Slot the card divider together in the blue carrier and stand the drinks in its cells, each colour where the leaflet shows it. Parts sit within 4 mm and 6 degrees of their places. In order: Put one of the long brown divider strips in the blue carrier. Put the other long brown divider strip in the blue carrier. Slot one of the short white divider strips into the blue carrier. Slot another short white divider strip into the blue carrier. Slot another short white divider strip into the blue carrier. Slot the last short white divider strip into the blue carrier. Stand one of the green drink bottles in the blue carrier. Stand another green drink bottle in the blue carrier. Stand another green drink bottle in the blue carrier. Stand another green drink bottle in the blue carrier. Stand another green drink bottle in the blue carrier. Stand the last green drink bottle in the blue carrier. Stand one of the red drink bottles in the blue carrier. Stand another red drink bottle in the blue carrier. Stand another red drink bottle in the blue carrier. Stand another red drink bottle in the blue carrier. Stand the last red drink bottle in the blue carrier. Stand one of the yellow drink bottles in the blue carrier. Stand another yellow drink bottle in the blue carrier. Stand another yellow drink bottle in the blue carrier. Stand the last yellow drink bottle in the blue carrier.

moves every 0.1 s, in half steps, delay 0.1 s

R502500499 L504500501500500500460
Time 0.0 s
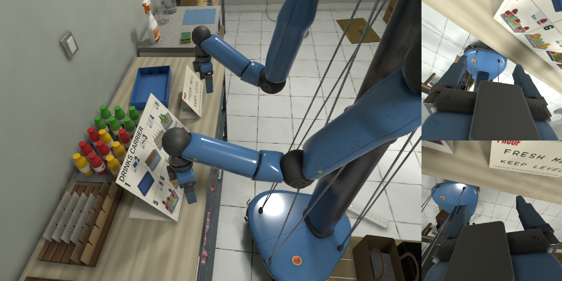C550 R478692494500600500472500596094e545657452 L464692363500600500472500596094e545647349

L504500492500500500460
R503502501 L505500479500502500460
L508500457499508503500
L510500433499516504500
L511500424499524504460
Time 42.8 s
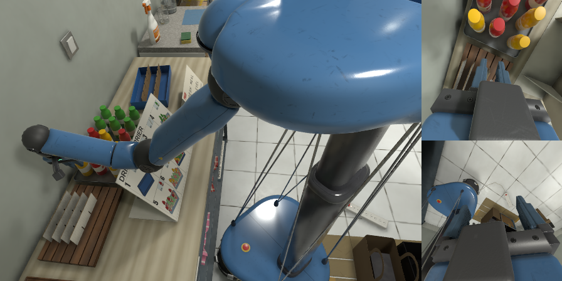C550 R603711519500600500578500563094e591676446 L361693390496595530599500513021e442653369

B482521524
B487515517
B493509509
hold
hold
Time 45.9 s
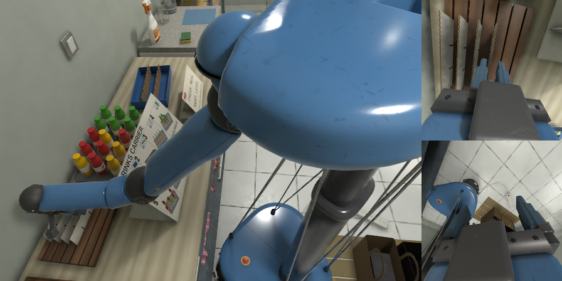C550 R592711510500600500573500568094e583676435 L363719360504595530599500487021e440653344

L500540500
L500522500501500502500
L499510498
L501504498
hold
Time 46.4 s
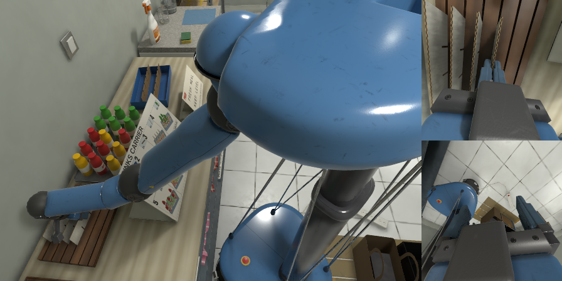C550 R592711510500600500573500568094e583676435 L363728360504595530599501486006e437650344

hold
hold
L500480500
L500454500
L500424500
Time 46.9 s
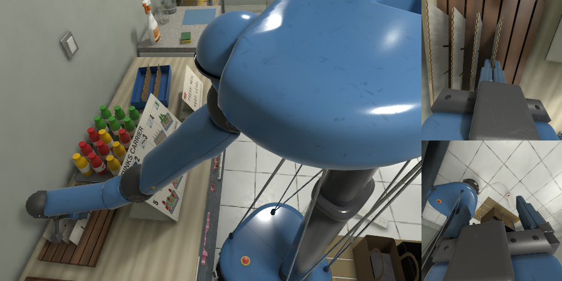C550 R592711510500600500573500568094e583676435 L363725360504595530599501486006e438651344

L502404501
L502404501499492498500
L501418502501484498500
L497444503502474499500
L497466503502466499500
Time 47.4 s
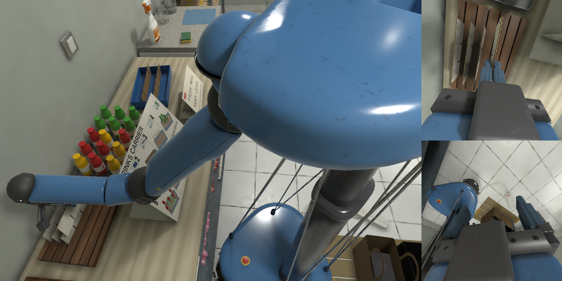C550 R592711511500600500573500568094e583676435 L363702361501595530600501495006e441654344

L497476503504464499500
L497478503504464499500
L499480502502462501500
L497480503502462501500
L497480503502464501500
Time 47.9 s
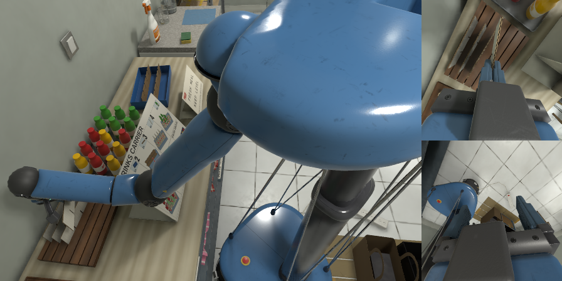C550 R592711510500600500573500568094e583676435 L362696361490594531595500530006e445657345

L497480505502464499500
L497480505502464499500
L497482505501464502500
L499482504501464502500
L500480506502464501500
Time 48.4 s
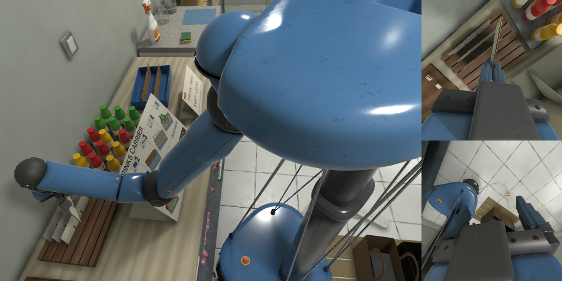C550 R592711510500600500573500568094e583676435 L361691363479594527579501561006e449660346

L498482507502462501500
L498482507502462501500
L498482507501464502500
L498482509501464502500
L499484511501464502500
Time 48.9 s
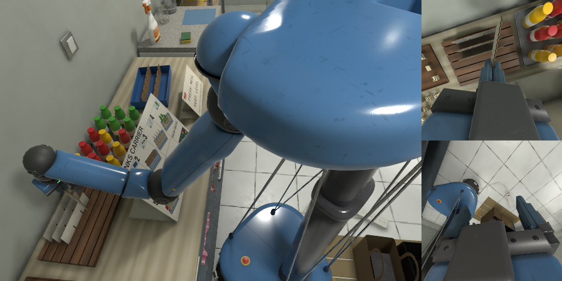C550 R592711510500600500573500568094e583676435 L361686364469593519553500585006e452662348

L499486511501464502500
L499488511501462502500
L500488515501462502500
L501488518501464502500
L500490523501466502500
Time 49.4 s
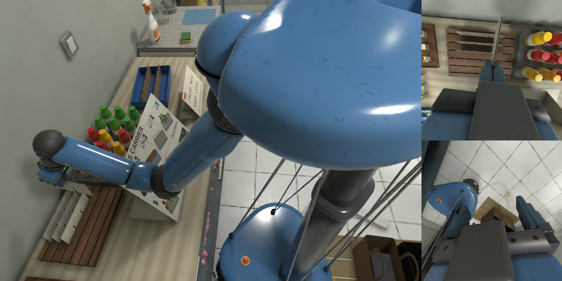C550 R592711510500600500573500568094e583676435 L360682368462592507520500598006e454663353

L499496525501476502500
L500500523500486500500
L500502515500494500500
hold
hold
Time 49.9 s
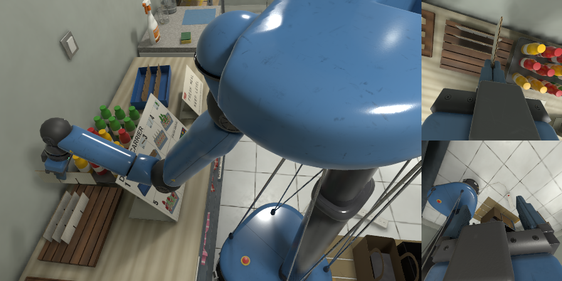C550 R592711511500600500573500568094e583676435 L360681373460592501504500600006e453662357

hold
hold
B500500499
B505493490
B513482475
B520470458
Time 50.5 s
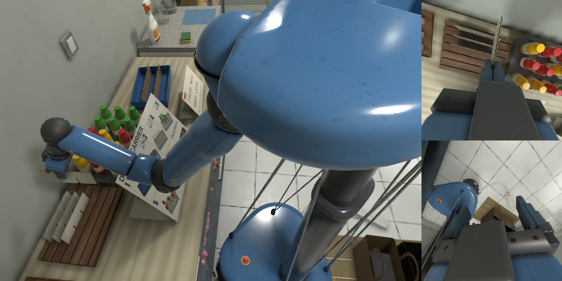C550 R593711510500600500574499567094e584676435 L360682376461592502505500600006e454662359

B525462448
B527458443
B525460447
B520468456
L499498485 B513481472
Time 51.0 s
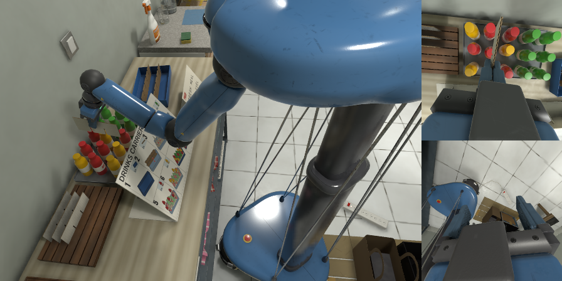C550 R627712525500600499585500552094e603676451 L373682437461592508524501597006e461662401

B505494488
B503499494
B509498487
B519494476
B526489468
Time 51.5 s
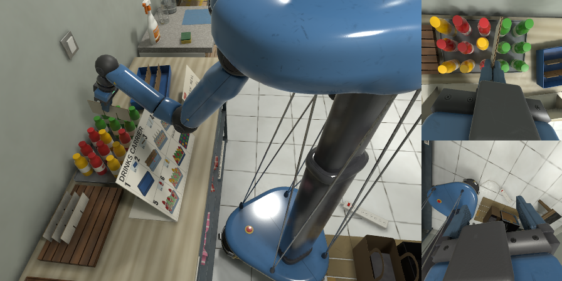C550 R637710525500600501589499546094e609676456 L378682454463592513531499595006e464662415

B531486463
B533485460
L502498499500498500500 B532486460
B529488463
B525490467
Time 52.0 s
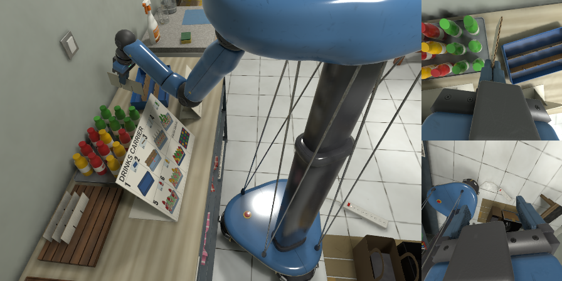C550 R655712534500600500594500533094e616676467 L388682500464592516543501590006e466662447

B520492473
B514495481
B507498491
hold
hold
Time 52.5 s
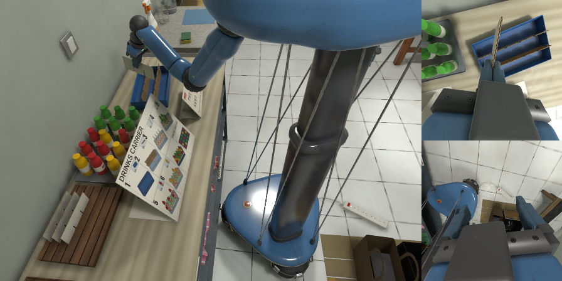C550 R665712536500600500597500525094e621676472 L396682526466592519551501586006e470662466

hold
hold
hold
hold
hold
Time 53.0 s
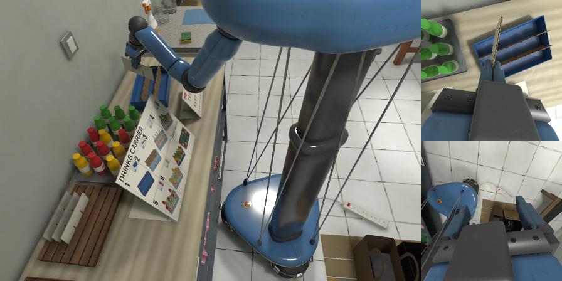C550 R664711534500600500597500525094e621676472 L396681524466592520551500586006e470662465

hold
hold
L503506506500496500500
L507514516500492500500
L507526516501482501500
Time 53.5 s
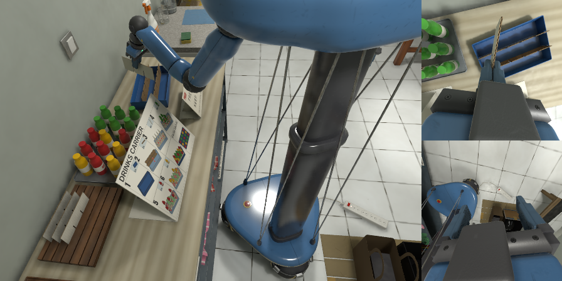C550 R665711535500600500597500525094e621676472 L396682525466592519550500587006e470662466

L506536511501470501500
L504540507501466501500
L500538503500466503500
L500540500500464503500
L501540499501464501500
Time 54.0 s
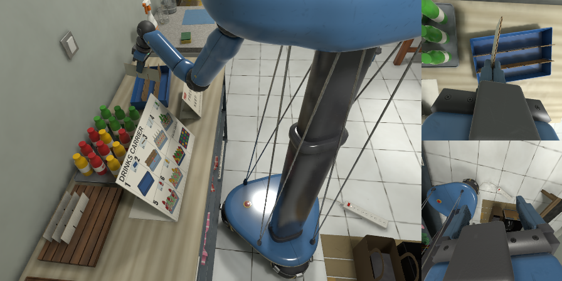C550 R665711535500600500597500525094e621676472 L397692528461591510526500597006e473663468

L503544500501466501500
L500546500500470503500
L500540500501482501500
L500532500
L501518499500500500500
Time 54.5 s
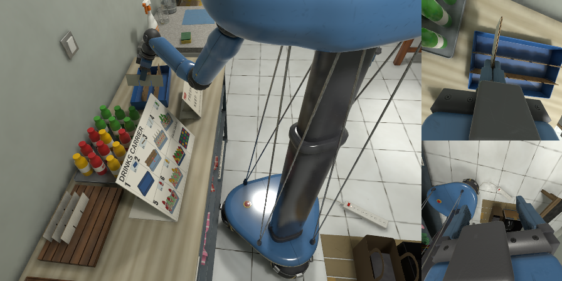C550 R665711535500600500597500525094e621676472 L397703528458591499498500600006e475663469

hold
hold
hold
hold
hold
L500520503
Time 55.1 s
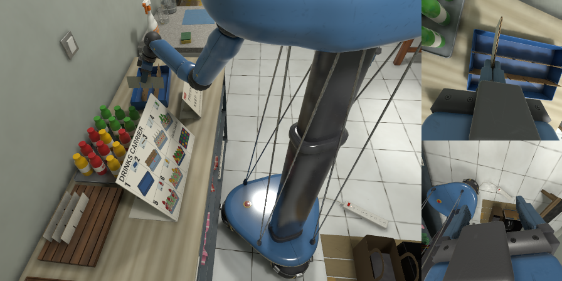C550 R665711535500600500597500525094e621676472 L397706528458591499497500600006e475663469

L501542507499500499500
L507546507
L510538504
L507532499500500492500
L500528497500500483500
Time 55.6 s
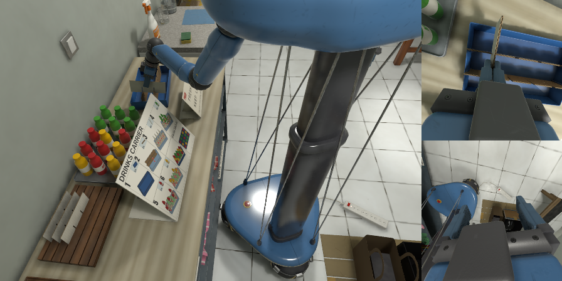C550 R665711535500600500597500525094e621676472 L399715529459591499497500600006e475663470

L494520497500500483500
L496516499500500486500
L497510500502500490500
L499506499
hold
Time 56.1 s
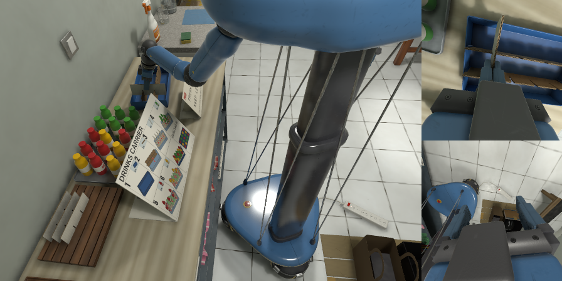C550 R665711535500600500597500525094e621676472 L398719529470595499497500600006e471660471

hold
L497514500499500493500
L494528500499500487500
L494540500
L497548500
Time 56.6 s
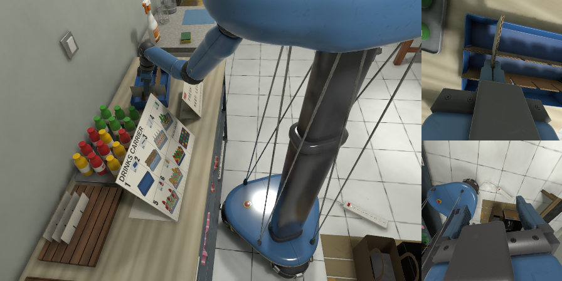C550 R665711535500600500597500525094e621676472 L397722529475597499497500600006e468658473

L499542499
L499528499500500500511
hold
L499506499
hold
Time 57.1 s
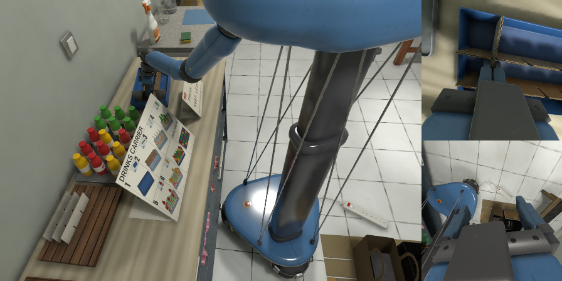C550 R665711535500600500597500525094e621676472 L397729529475597499498500600015e467657474

hold
hold
L500498500
hold
hold
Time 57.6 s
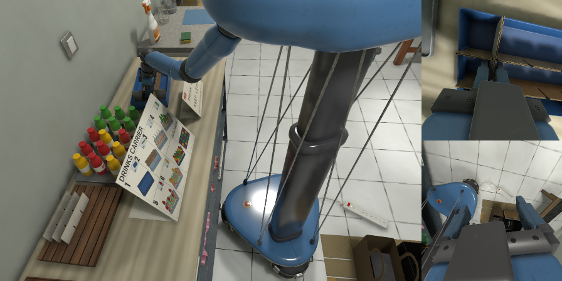C550 R665711535500600500597500525094e621676472 L397729529475597499498500600017e467657474

L500476500
L499450499500502500504
L493430487500510500500
L489422474500518497500
L486432469500528497500
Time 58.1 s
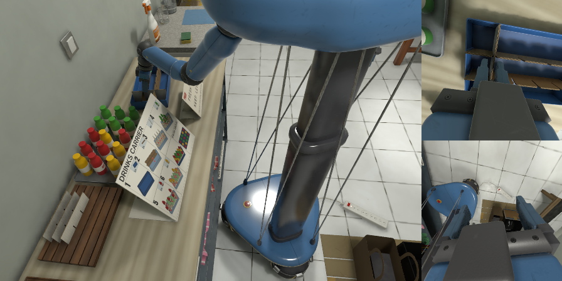C550 R665711535500600500597500525094e621676472 L396718527475597500503500600021e468659472

L485450467499536499500
L486462469499538499500
L483464469500538497500
L483466469500538497500
L485468467499538499500
